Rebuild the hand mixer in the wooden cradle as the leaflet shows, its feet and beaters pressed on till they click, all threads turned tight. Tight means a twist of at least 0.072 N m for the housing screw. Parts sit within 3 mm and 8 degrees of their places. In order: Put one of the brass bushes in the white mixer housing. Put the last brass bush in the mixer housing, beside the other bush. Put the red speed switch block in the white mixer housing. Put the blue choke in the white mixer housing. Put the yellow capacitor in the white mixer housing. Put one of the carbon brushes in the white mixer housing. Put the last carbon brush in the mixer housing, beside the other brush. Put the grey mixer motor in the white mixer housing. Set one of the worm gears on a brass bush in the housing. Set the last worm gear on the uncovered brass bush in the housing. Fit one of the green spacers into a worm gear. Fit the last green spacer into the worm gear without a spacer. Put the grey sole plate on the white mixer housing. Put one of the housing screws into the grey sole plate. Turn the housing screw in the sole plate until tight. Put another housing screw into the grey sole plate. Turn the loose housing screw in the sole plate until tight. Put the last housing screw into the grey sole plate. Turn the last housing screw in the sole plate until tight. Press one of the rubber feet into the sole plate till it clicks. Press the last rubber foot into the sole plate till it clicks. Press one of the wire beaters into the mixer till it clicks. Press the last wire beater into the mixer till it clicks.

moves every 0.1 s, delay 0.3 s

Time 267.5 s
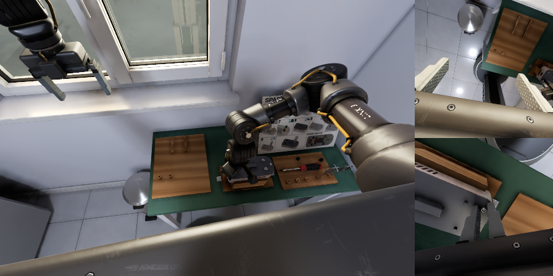C556 R527671315500600500442500418014e577576337 L417583338500600500598500517110e383502288

R500500500500435500500e495491503
R500500500500436500500
R500499500500437500500
R500500500500436500500
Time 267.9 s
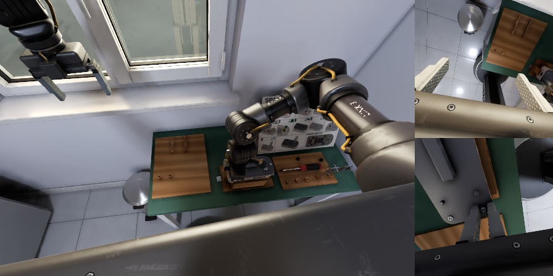C556 R527672314500600500526500403014e575573339 L417584338500600500598500517110e383502288

R500500500500436500500e494491503
R500500500500436500500
R500499500500435500500
R500499500500435500500
